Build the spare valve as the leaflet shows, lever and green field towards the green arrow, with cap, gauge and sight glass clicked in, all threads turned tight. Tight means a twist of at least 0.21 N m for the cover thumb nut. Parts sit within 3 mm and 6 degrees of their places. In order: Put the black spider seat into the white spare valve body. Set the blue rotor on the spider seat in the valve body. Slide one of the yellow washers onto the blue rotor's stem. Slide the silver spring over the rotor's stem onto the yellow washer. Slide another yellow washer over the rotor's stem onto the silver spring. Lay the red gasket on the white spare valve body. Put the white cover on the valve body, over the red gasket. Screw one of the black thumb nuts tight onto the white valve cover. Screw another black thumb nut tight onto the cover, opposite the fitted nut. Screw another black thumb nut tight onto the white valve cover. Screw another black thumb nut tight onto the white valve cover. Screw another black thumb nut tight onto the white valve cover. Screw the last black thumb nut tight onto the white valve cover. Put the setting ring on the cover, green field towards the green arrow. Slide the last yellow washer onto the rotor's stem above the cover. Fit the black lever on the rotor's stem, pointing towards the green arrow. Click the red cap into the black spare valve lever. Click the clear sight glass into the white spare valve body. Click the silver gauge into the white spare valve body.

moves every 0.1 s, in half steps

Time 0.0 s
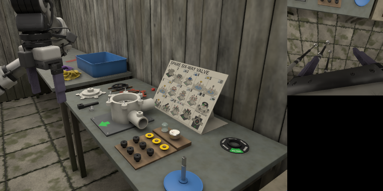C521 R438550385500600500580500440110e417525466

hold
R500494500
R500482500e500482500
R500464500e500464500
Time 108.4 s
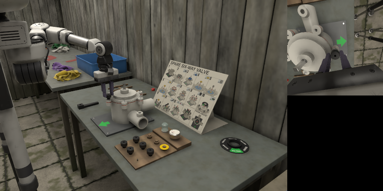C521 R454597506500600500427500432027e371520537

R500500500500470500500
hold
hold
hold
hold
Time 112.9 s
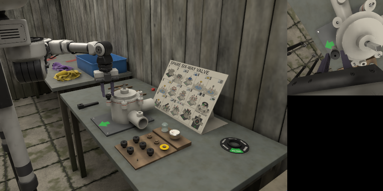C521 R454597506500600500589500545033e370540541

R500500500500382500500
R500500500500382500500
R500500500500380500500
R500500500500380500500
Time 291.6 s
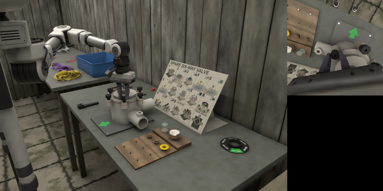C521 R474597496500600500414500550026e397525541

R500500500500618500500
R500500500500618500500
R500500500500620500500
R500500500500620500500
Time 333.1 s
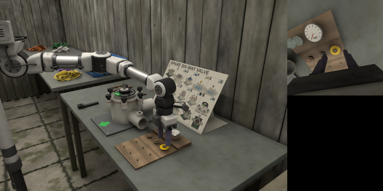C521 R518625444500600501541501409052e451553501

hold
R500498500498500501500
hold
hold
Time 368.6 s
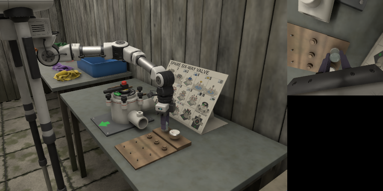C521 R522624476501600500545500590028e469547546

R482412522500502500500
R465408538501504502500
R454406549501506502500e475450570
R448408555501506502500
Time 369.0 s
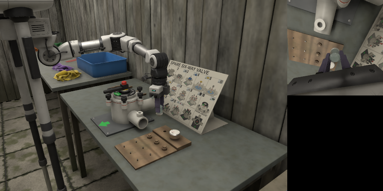C521 R517608482501600500547500588028e465537556

R447408560501506502500
R447408560501506502500
R446408558501506502500
R445410560501506502500
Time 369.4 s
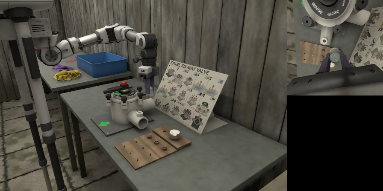C521 R506589494501600500550500586028e457526570

R440418564501508502500
R435426570501508502500
R431434575501508502500
R428442580501508502500
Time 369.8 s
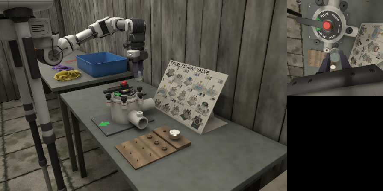C521 R491572510501600500555499583028e445517584

R425456583501508502500
R423468586499508502500
R422492586499510502500
R422518586501510502500
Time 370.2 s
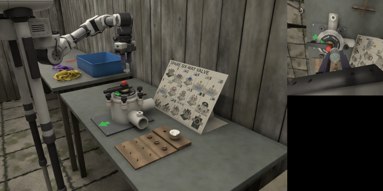C521 R476568527500600500560500580028e427516600

R426546581501508502500e411544564
R433564575500506500500
R435574570500506500500
R437578569501508502500
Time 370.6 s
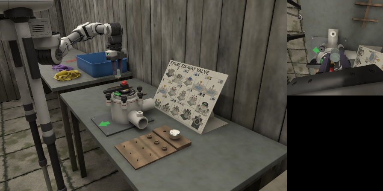C521 R463579541500600500564500577028e408526612

R439580567501508502500
R443582561500506500500
R457582544500504500500
R473578529
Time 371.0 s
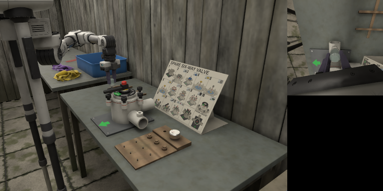C521 R451597553500600500567500574028e390536618

R489554514
R497528505
hold
hold
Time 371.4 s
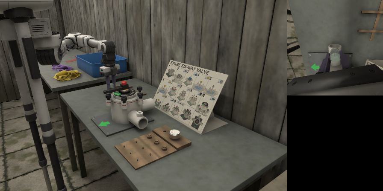C521 R451603554500600500567500574028e388540619

hold
hold
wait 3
R511504482
R521506466
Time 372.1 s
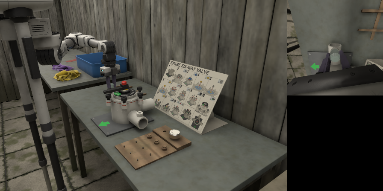C521 R452603552500600500567500574028e389540619

R519506467
R511504482
R504504493
R501508498499498498500
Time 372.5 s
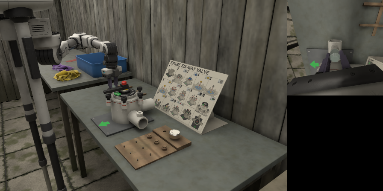C521 R454604549500600500567500574028e396540618

R500512500499486498500
R498514501500472500500e500514500
R500516500500462500500
R500518500500462500500
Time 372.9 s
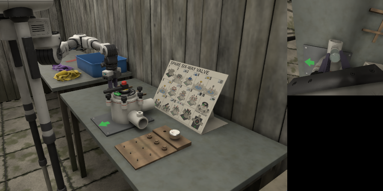C521 R454607549500600500551500586028e396542618

R500522500500476500500
R500524500
R500528500
R500530500
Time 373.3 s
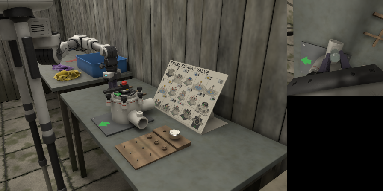C521 R454609549501600500545500589028e396543618

hold
hold
R500514500
R500502500
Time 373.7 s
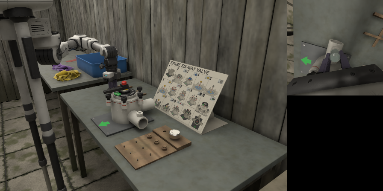C521 R454609549501600500545500589028e396543618

R500498500
R500496500
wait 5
R500498500
R500500500500500500514
hold
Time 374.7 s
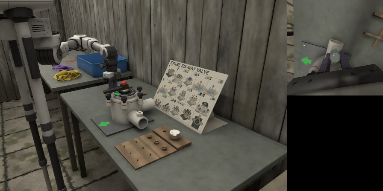C521 R454609549500600500545500589028e396543618

hold
hold
hold
hold
R499470498
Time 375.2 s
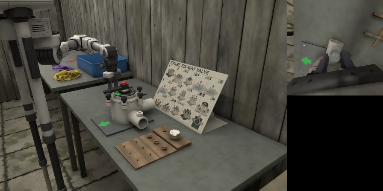C521 R454609549500600500545500589042e396543618

R499438498500500500526
R505414494
R511410486
R529412466
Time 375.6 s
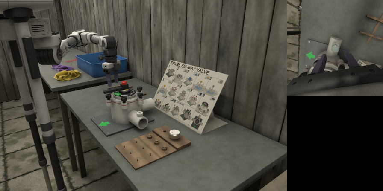C521 R455593548501600500545500589063e397535617

R548420446
R562432429501500502500e605460460
R569444423
R571458418
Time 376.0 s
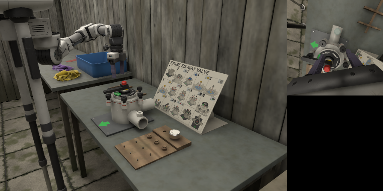C521 R465580537500600500545500589068e416526609

R575472415
R576496412
R577518414
R575536417
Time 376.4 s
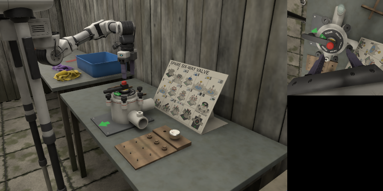C521 R482577517499600501545500589068e437522595

R573544417
R571548418
R572550420e569536425
R571554422
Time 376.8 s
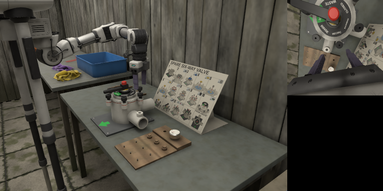C521 R496586500499600501545500589068e453526578

R569560423
R567564425
R567566425
R567566425498500499500
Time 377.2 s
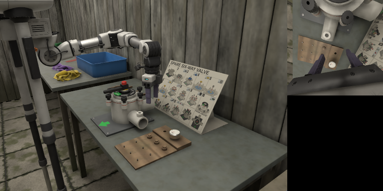C521 R510598485499600501545500589068e463534561

R567566425
R568566427
R568566427
R563566431
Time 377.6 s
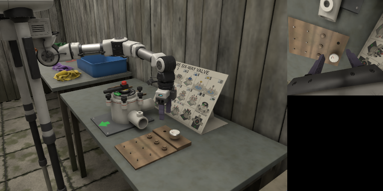C521 R524611469499600500545500589068e469543540

R555562440
R535542464
hold
hold
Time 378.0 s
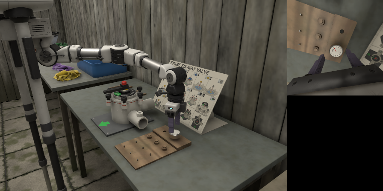C521 R531619461499600500545500589068e470549526

hold
hold
hold
hold
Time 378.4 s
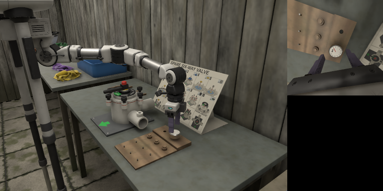C521 R531619461500600500545500589068e470549526

R502518501
R502534501
R502544501
R502538499
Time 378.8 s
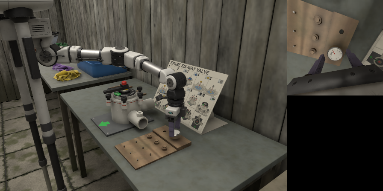C521 R532626461500600500545500589068e470552526

R502530499
R502518501
hold
hold
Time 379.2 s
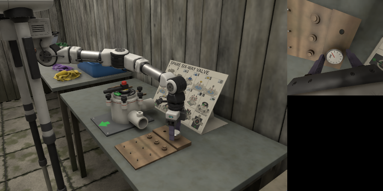C521 R532629461500600500545500589068e470554525

R500500500
R500500500500500500470
hold
hold
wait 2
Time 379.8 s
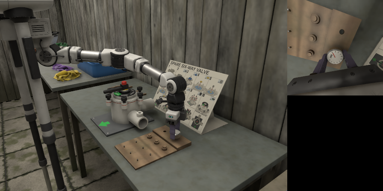C521 R532629461500600500545500589049e470554525

hold
hold
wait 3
R498472501
R493440504
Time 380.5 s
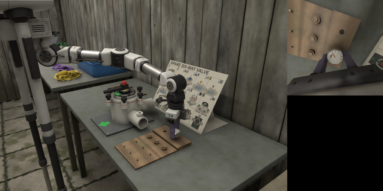C521 R532626461500600500545500589048e470553525

R477420520500504500500
R458420534500508500500
R441422547500512500500
R430426552501514502500
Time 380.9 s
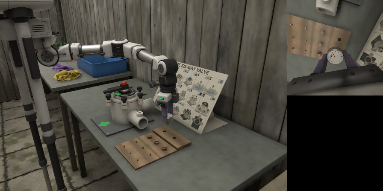C521 R522610469501600500550500586048e470543539

R426430558501514502500
R424432558501514502500
R422434561501514502500
R420434560501514502500
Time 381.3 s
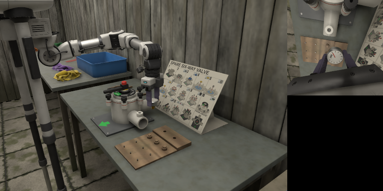C521 R507596480500600500558500581048e465534557

R418438562501516502500
R420446562501516502500
R429468555501514502500
R442496544501510502500
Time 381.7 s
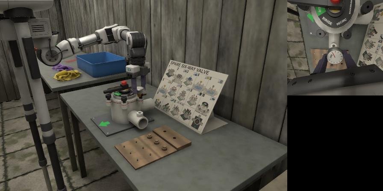C521 R494587491500600500566500575048e456527573

R466532527501506502500e485522534
R488560510
R498574501
R500572500
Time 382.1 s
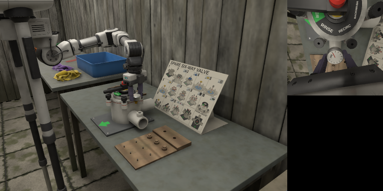C521 R489599494499600500568500574048e455532577

R500550500
R500526500
hold
R500502500
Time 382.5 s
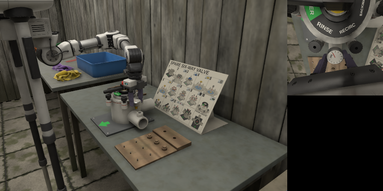C521 R489604494500600500568500574048e455536577

hold
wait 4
R507500489
R515500479
R517502472499502498500
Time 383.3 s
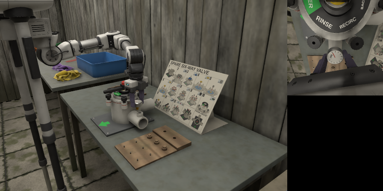C521 R491604492500600500568500574048e457536575

R517502474
R513500479
R509500487
R505504494
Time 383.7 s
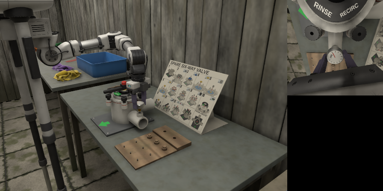C521 R493605488500600500568500573048e459536571

R502508499500498500500
R500512500500484500500
R500514500500470500500
R500516500500462500500
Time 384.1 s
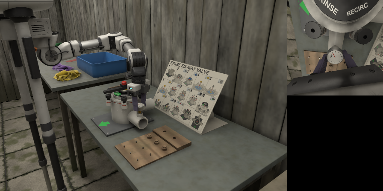C521 R493607488500600500558500582048e459537571

R501518502500464500500
R500522500500476500500
R502520499
R500518500
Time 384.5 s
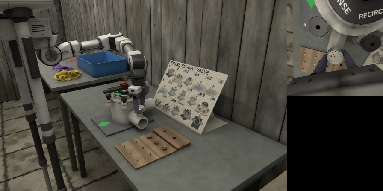C521 R493610488501600501545499589048e460538570

R502524499
R502526499
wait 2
R500512500
R500500500
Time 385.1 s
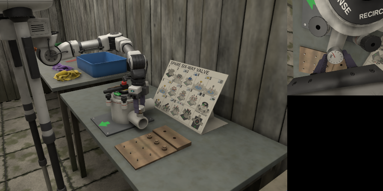C521 R493610488501600500545499589048e460538570

R500496500
R500494500
hold
hold
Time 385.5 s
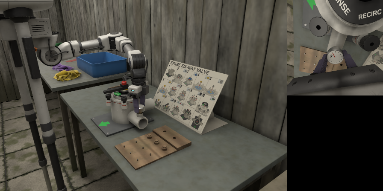C521 R493609488500600500546500589048e459538571

hold
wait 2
R500486500
R500474500
R500474500
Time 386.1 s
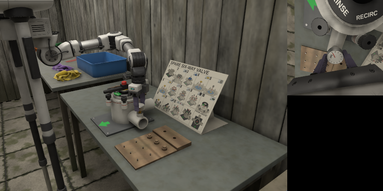C521 R493606488501600500546500589048e459536571

R498484501
R500492500
hold
hold
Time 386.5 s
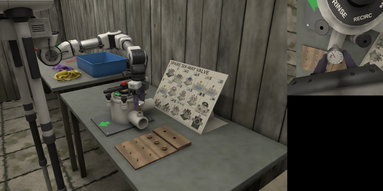C521 R493604488500600500546500589048e459535571

hold
R500504500
R500508500
R500514500
R499518498
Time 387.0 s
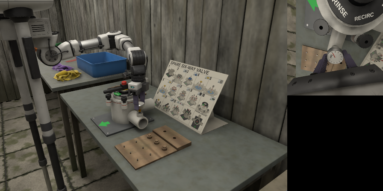C521 R493606488500600500546500589048e459536571

R500522500
R500522500
R500522500
R500516500
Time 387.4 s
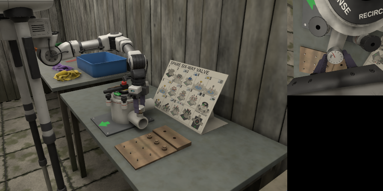C521 R493610488500600500546500589048e460538571

R500518500
R500524500
R500528500
R500534500
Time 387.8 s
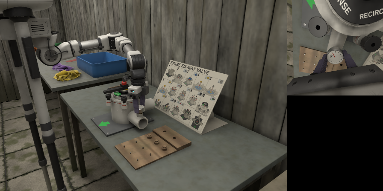C521 R493610488501600500546499589048e460538571

hold
hold
R500516500
R498502501
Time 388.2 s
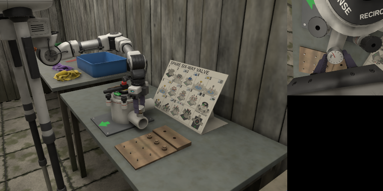C521 R493610488501600500546499589048e460538571

R498498501
R498496501
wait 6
R498500501499500502514
hold
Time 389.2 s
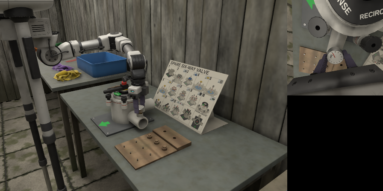C521 R493610488501600500545499589048e459538571

hold
R500500500
hold
hold
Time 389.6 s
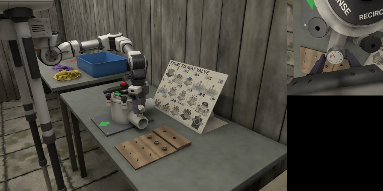C521 R493610488500600500546500589062e459538571

hold
R500474500
R498448501500500500518
R494424502
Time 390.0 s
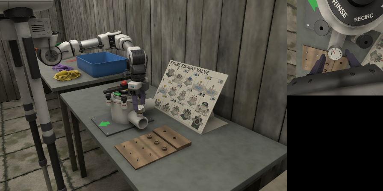C521 R493603488500600500545500589062e459535571

R487416504
R473412508e484458511
R458414515502500501500e479462521
R448418520
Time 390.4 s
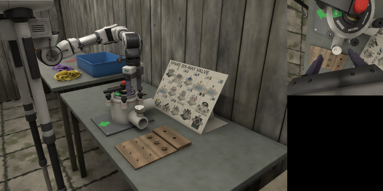C521 R487585490500600500545500589080e456527574

R441422520
R439424520
R442430522
R462454513
